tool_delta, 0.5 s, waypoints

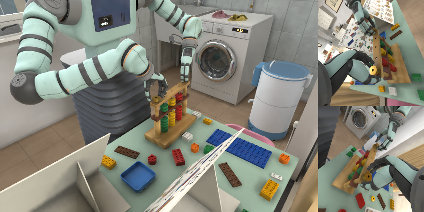R -23 385 642, -1 100 0, 75 1 66, 37, tips 13 14 105, 20 64 105, 5 64 106. L 95 386 791, 1 100 2, 15 -2 99, 37, tips 13 -14 104, 20 -65 106, 5 -64 105. Base. Camera 1320, -1 55 83, 100 3 0

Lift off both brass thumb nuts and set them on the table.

R499501500499500616499t500500500i500500500m500500500 L500499499502500616500t499500500i500499499m500499500 B500500500
